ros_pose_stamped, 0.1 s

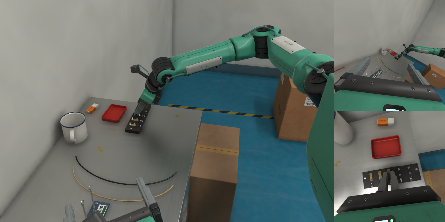R 595 -575 40, 47 -8 -88, -19 -98 -1, 8. L 567 79 329, 36 -91 -19, -91 -39 12, 110. Camera 457 423 759, 2 -81 -59, -100 -3 0
right_pose: {position: {x: 0.5949, y: -0.5752, z: 0.0395}, orientation: {x: 0.965, y: -0.093, z: 0.245, w: 0.018}}
right_gripper: {position: 0.0083}
left_pose: {position: {x: 0.5666, y: 0.0792, z: 0.3288}, orientation: {x: 0.663, y: -0.393, z: 0.503, w: 0.389}}
left_gripper: {position: 0.1100}

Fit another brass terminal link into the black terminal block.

right_pose: {position: {x: 0.5946, y: -0.5752, z: 0.0354}, orientation: {x: 0.965, y: -0.093, z: 0.245, w: 0.018}}
right_gripper: {position: 0.0055}
left_pose: {position: {x: 0.5666, y: 0.0793, z: 0.3288}, orientation: {x: 0.663, y: -0.393, z: 0.504, w: 0.390}}
